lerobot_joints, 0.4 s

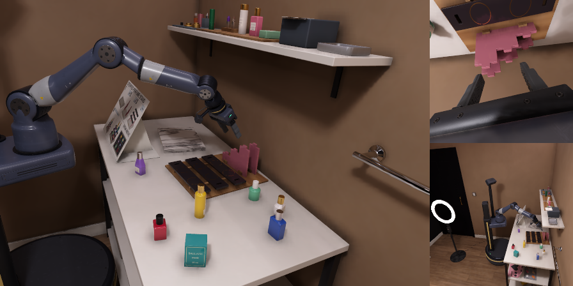R joints 44 62 40 23 51 131, 635 -468 189, 55 -12 -83, 11 99 -6, 69. Torso joints 499. Base. Camera -179 -1192 605, 65 65 -40, 73 -69 7
{"j1.pos": 44.3, "j2.pos": 62.1, "j3.pos": 39.5, "j4.pos": 22.9, "j5.pos": 50.8, "j6.pos": 130.8, "grip.pos": 62, "t1.pos": 499.1, "forward.pos": 0.0, "left.pos": 0.0, "turn_left.pos": 0.0}

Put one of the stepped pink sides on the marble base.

{"j1.pos": 47.1, "j2.pos": 68.1, "j3.pos": 30.8, "j4.pos": 23.2, "j5.pos": 54.1, "j6.pos": 135.3, "grip.pos": 62, "t1.pos": 499.2, "forward.pos": -0.2, "left.pos": 0.2, "turn_left.pos": 0.0}
